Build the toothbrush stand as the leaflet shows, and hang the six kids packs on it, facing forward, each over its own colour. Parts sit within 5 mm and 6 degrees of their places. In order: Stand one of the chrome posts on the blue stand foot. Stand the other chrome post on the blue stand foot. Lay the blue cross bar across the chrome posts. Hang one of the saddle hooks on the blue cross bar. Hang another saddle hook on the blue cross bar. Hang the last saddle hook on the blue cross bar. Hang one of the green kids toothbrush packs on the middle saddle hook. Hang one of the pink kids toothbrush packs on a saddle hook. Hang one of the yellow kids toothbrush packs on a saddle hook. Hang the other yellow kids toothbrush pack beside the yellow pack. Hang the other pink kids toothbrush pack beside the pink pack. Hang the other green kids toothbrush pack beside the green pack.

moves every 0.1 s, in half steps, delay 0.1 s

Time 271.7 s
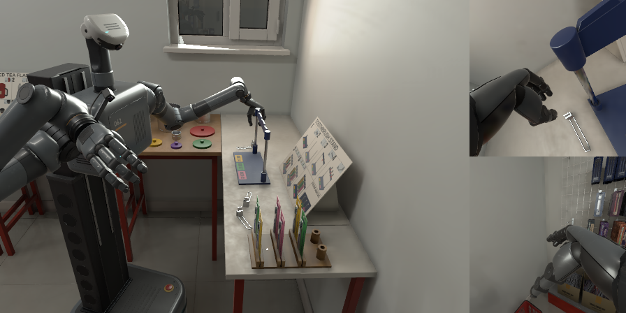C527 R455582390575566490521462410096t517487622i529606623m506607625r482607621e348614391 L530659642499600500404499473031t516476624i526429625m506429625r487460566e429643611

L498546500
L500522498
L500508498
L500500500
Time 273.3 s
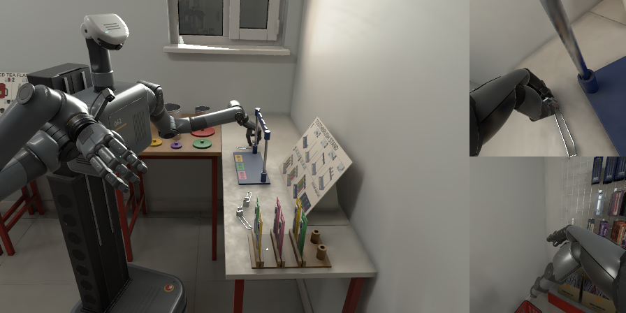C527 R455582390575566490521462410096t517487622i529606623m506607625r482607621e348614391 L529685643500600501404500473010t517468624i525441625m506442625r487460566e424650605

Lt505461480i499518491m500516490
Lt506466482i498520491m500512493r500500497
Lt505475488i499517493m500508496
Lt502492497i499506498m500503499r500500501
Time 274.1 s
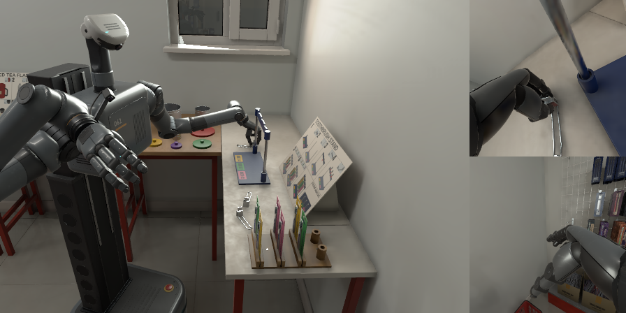C527 R455582390575566490521462410096t517487622i529606623m506607625r482607621e348614391 L529686643500600500404500473005t515464622i525438625m506446622r487460564e424650605

Lt500506501i500495500m500492501
Lt501512501i501491500m500487502r500500501
Li501493500m500488502r500500502
hold
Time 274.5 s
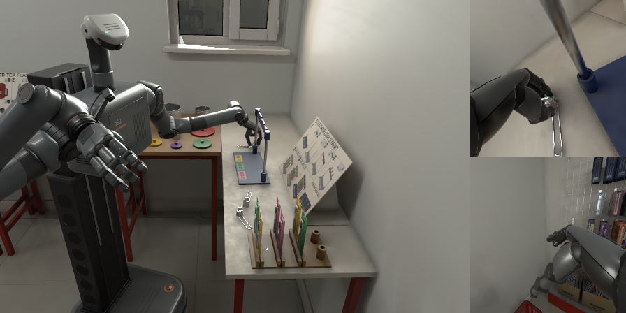C527 R455582390575566490521462410096t517487622i529606623m506607625r482607621e348614391 L529686643500600500404500473023t516472623i526431625m506435624r487460565e424650605

hold
hold
Lm500499500
hold
Lt501501500
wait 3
L500496500
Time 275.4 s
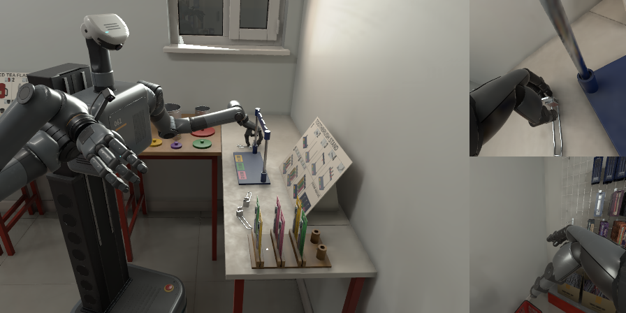C527 R455582390575566490521462410096t517487622i529606623m506607625r482607621e348614391 L529686643500600500404500473031t517477623i526429625m506430624r487460566e424650605

L500478500
L500458500
L500446500
L500446498
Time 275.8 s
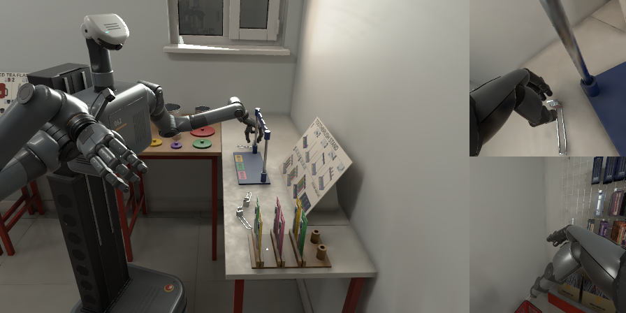C527 R455582390575566490521462410096t517487622i529606623m506607625r482607621e348614391 L529680643500600500404500473032t517477623i526429625m506430624r487460566e424649606

L500454500
L502466500
L502484500
L500494500
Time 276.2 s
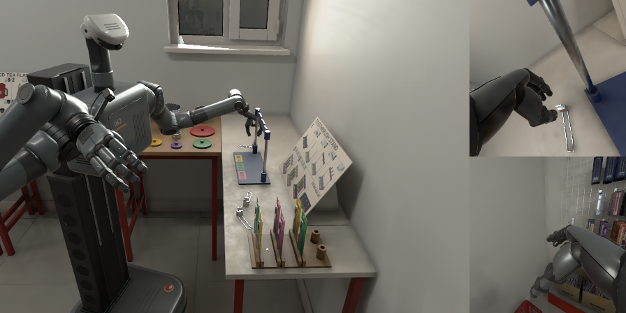C527 R455582390575566490521462410096t517487622i529606623m506607625r482607621e348614391 L529671643500600501404501473032t517477623i526429625m506430624r487460566e425647608

hold
L500500500
L500502500500502500500t500499500i500504499m500502500
L500504500500508500500t500497500i500503499m500501500
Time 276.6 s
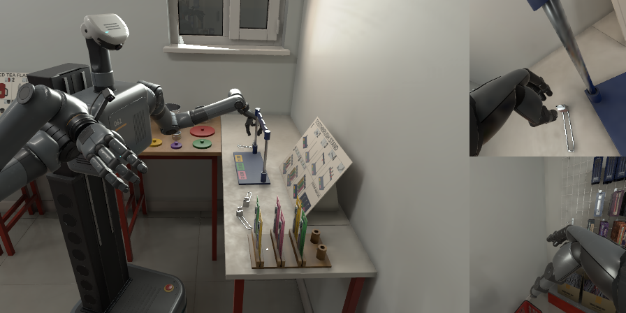C527 R455582390575566490521462410096t517487622i529606623m506607625r482607621e348614391 L529671643500600500404500473031t517477623i526429625m506430624r487460566e425647608

L502506498500516500500t501485497i499508498m500507498r500499499
L504508498498526500500t500497500i500501500m500502500r500500501
L504512498498532500500t500492499i500504500m500505499r500500499
L502516496498532500500t499505502i500498501m500499501r500500501
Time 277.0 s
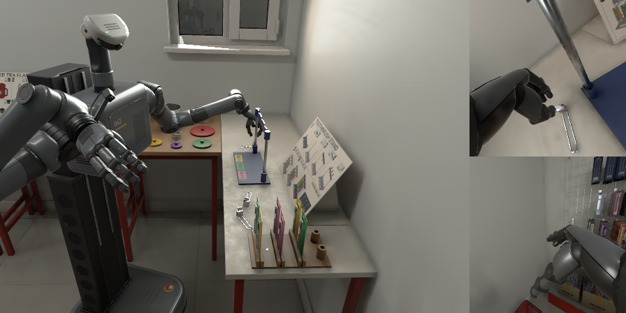C527 R455582390575566490521462410096t517487622i529606623m506607625r482607621e348614391 L530672643500600500401500488019t517469622i525434624m506434624r487460566e426646610

L502522498500530500500t500495499i500503499m500503499r500500499
L502536498500520500500t500505501i500498501m500498501r500500501
L500550498500510500500
L500550500
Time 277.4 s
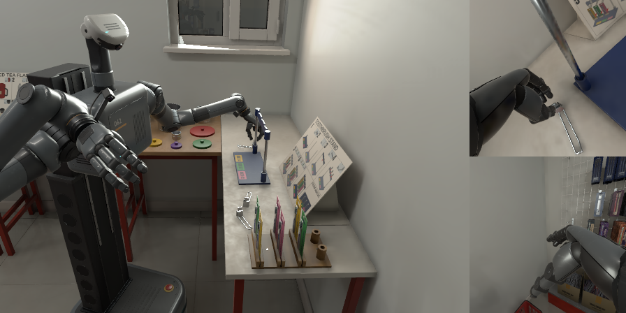C527 R455582390575566490521462410096t517487622i529606623m506607625r482607621e348614391 L530679642500600500400500507019t517470623i525434624m506435624r487460566e427644611

L500540500i500499500
L500522500
hold
hold
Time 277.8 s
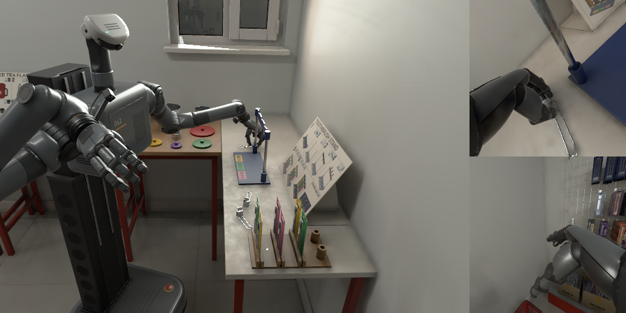C527 R455582390575566490521462410096t517487622i529606623m506607625r482607621e348614391 L530686643500600500400500507024t517473623i525433625m506433625r487460567e427646609

hold
Lt500495500i499506500m500505500
hold
Li499506500m500505500
Lt500496500i499506500m500505500
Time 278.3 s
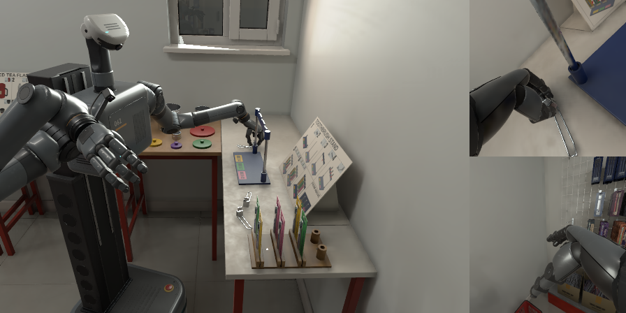C527 R455582390575566490521462410096t517487622i529606623m506607625r482607621e348614391 L530686642500600500400500507015t517469623i525438625m506438625r487460567e427646609

Lt500496500i499506500m500505500
Lt500496500m500505500
Lt500494498i500505498m500503498
Lt502478492i499511495m500509495r500500498
